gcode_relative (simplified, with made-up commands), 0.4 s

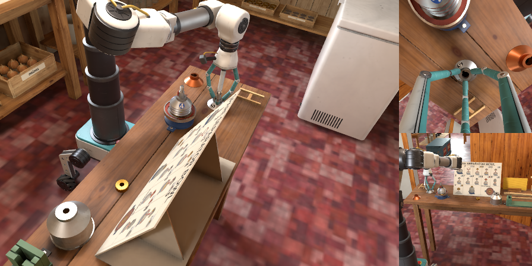R 551 -71 29, 0 0 -100, -21 98 0, 28, tips 0 -21 199, 18 11 199, -17 9 199. Base. Camera 750 -942 715, -20 69 -70, 92 38 11

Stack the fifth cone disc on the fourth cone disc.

G91 G1 X0.2 Y-0.3 Z10.3 A0.2 B0.1 C-0.4 S12.9
M100 (thumb) 0.0 3.9 -1.6
M100 (index) -4.7 -3.4 -1.9
M100 (middle) 4.6 -2.3 -1.9
